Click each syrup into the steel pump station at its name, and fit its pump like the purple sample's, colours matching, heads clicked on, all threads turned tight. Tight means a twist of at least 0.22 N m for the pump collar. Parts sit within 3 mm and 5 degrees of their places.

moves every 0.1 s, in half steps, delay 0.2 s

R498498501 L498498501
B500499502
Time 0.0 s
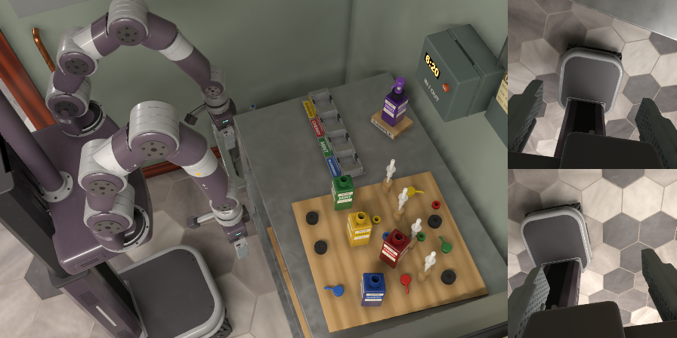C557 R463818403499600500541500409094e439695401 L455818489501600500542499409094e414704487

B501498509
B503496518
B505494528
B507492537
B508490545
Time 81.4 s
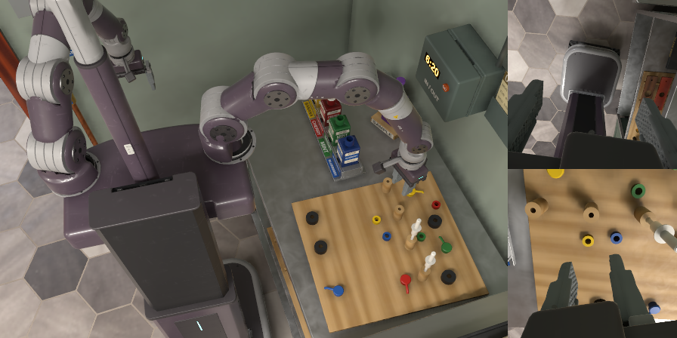C557 R579827437499600502546502411034e537714437 L392795517500600500598499519094e383681477

R529502423
R518500452
R507500477
hold
R500498500
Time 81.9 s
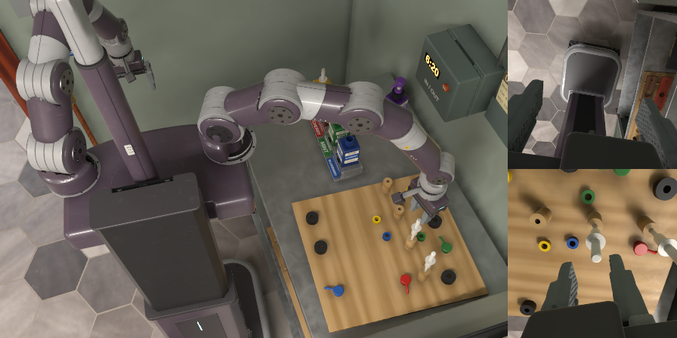C557 R586828421499600502546502411034e539720427 L392795517500600501598499519094e383681477

R500498500499500498500
hold
R497498499
R497498499
R497510499
R498522501
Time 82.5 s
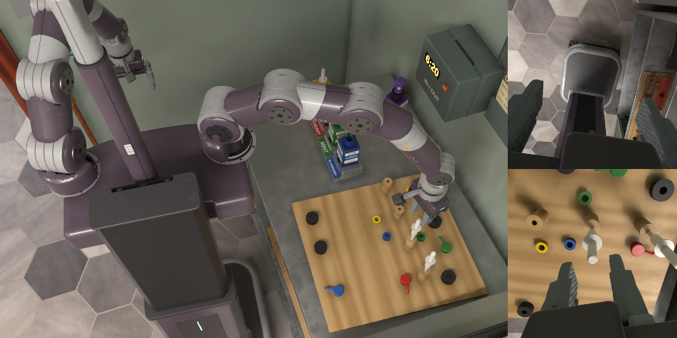C557 R586828420500600501546501411034e539720428 L392795517500600501598500519094e383681477

R498534501
R498540501
R497540499
R497536499
R499526498
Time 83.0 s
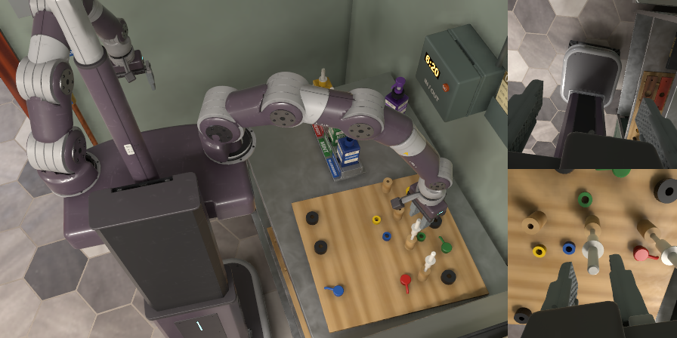C557 R586835421499600501546501411034e540727427 L392795517500600501598500519094e383681477

R497516499
R497506499
hold
hold
R498498501500500500475
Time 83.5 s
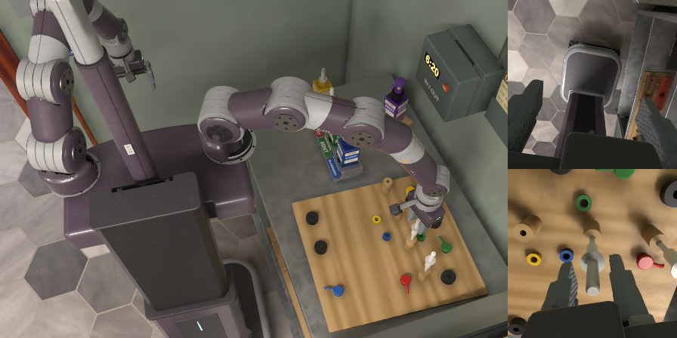C557 R586841421500600501546501411034e540731427 L392795517500600501598500519094e383681477

hold
hold
R497498499
R497496499
R497486499500500500497
R497468499500500500506
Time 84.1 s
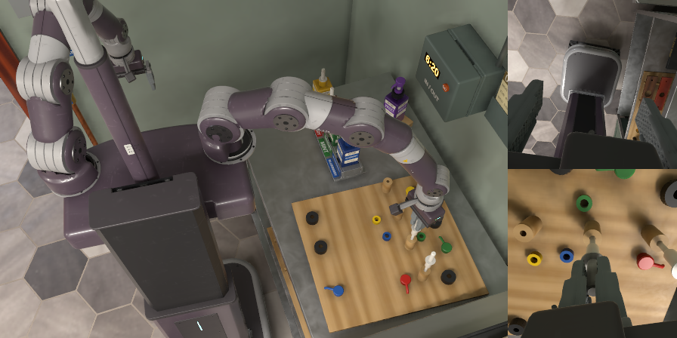C557 R586841421499600501546501411011e540731427 L392795517500600501598500519094e383681477

R497442499
R496422500
R492414507
R487418521
R476436546
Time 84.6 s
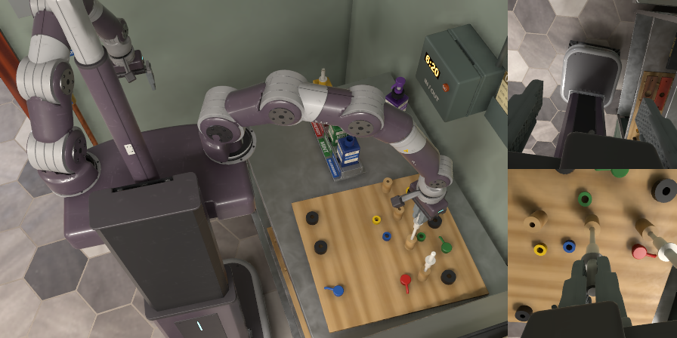C557 R586826421500600501546501411011e538718428 L392795517500600501598500519094e383681477

R467452570
R459466589
R456470598
R452472600
R452472600
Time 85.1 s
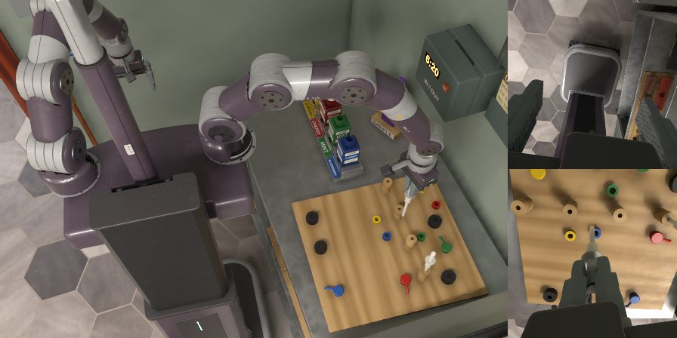C557 R578815439500600500546500411011e533703439 L392795517500600501598500519094e383681477

R452474600
R454474599
R454474599
R454474599
R453474597
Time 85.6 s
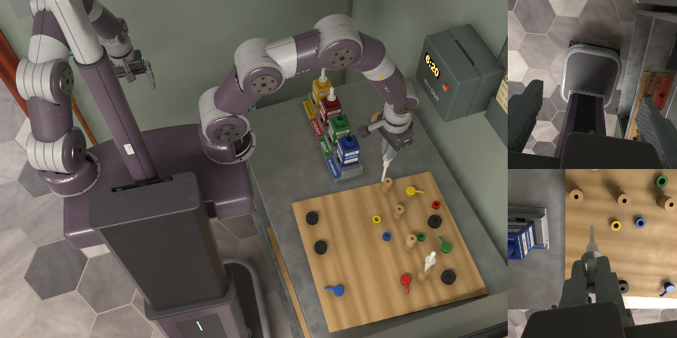C557 R566808464500600500546500411011e525694454 L392795517500600501598500519094e383681477

R451474598
R454476599
R454478599
R453484602
R453490602
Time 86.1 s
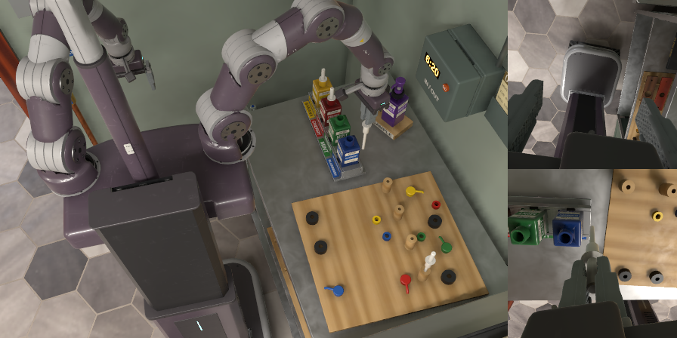C557 R554802489500600500546500411011e516689468 L391795517500600500598500519094e383681477

R453494597
R458496587
R467498566
R477498544
R489498520
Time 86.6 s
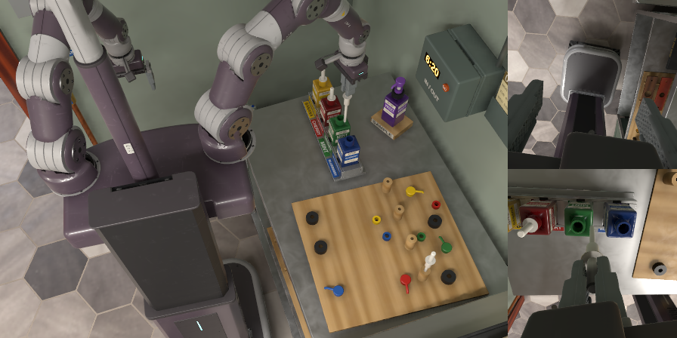C557 R543801512499600499546500411011e510691480 L391795517500600500598500519094e383681477

R496498505
hold
hold
hold
hold
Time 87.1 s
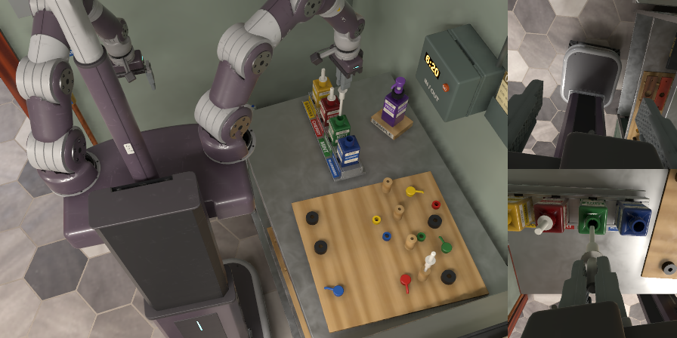C557 R542801514499600500546501411011e509691482 L392795517500600500598500519094e383681477

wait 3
R500508496
R501522497
R501544497
R499562498500500500500
R499578498
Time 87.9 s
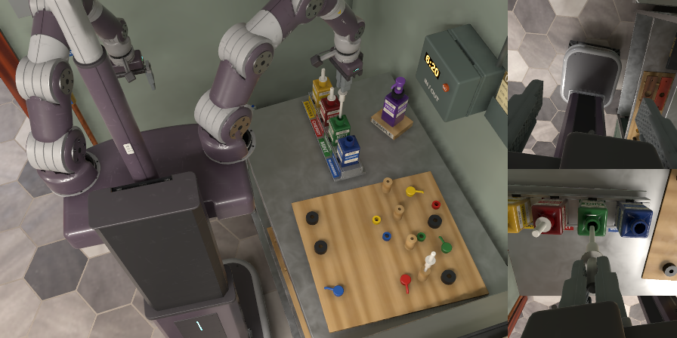C557 R542806514499600500546500411011e511695483 L391795517500600500598499519094e383681477

R499584498
R499570498
R499548498
R498534497
R495528496
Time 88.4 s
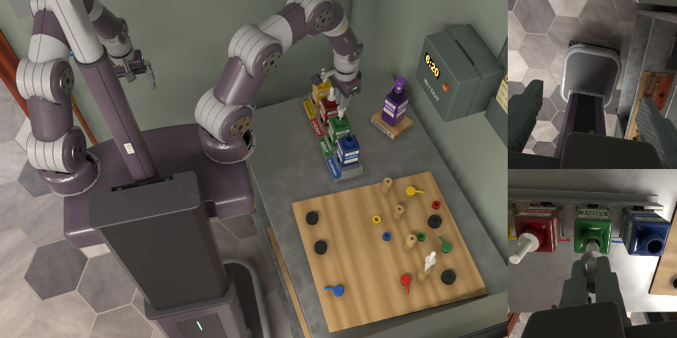C557 R542824515499600500546500411011e515708488 L392795517500600500598500519094e383681477

R496532498
R500534500
R499530498
R499518498
R498508497
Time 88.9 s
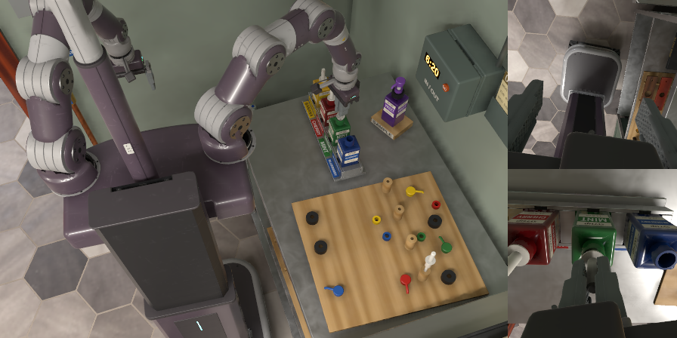C557 R542833514499600500546500411011e517715490 L392795517500600500598500519094e383681477

hold
hold
hold
R499498498500500500500
hold
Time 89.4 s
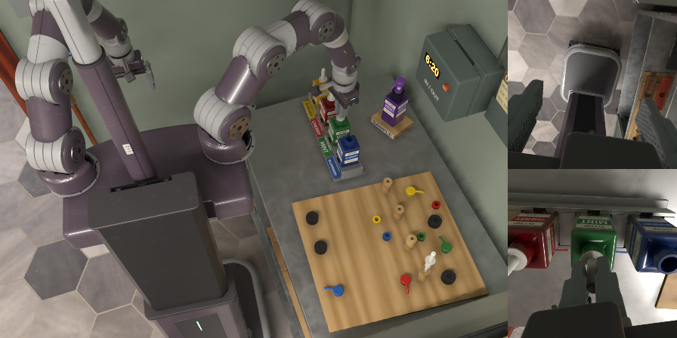C557 R542834514499600500546500411011e517716490 L391795517500600500598499519094e383682477

hold
hold
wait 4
R499498498500500500523
hold
hold
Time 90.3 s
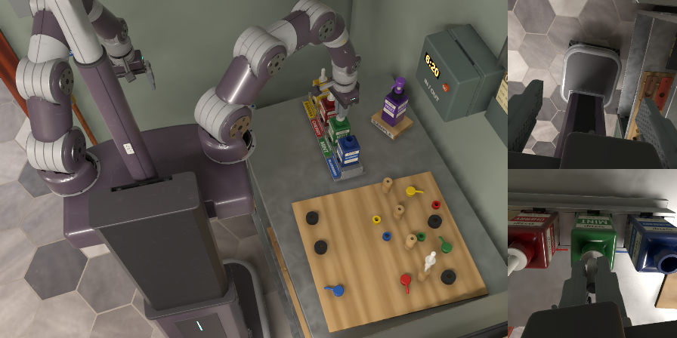C557 R542834514499600500546500411011e517716490 L392795517500600500598500519094e383681477

hold
hold
R498490497
R498478497
R500460493
R505440488
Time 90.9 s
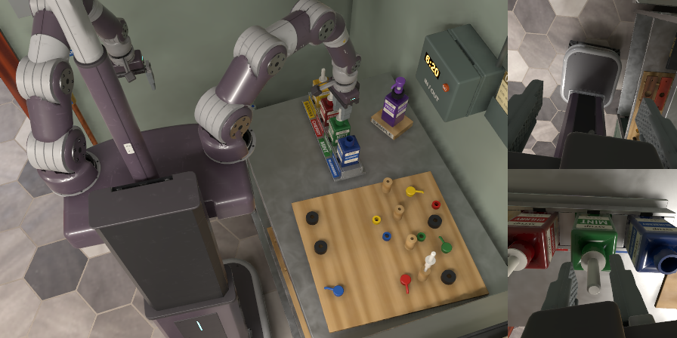C557 R542833514499600500546500411034e517714489 L392795517500600500598500519094e383681477

R511442468
R519458442
R530480417
R537494402
R540502395
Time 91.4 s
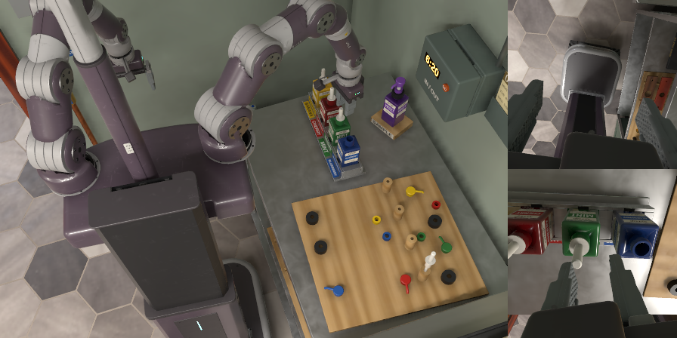C557 R545822506499600500546501411034e518704481 L391795517500600500598499519094e383681477

R540504395
R539504393
R539504393
R539504393
R539504393
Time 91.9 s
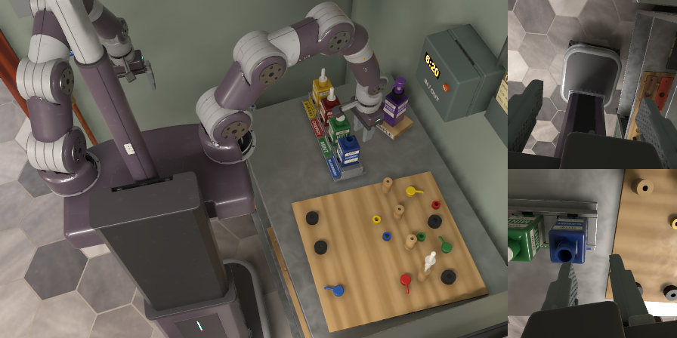C557 R556822480499600501546501411034e527704464 L392795517500600500598500519094e383681477

R541504392
R541504392
R541504392
R541506392
R541504392
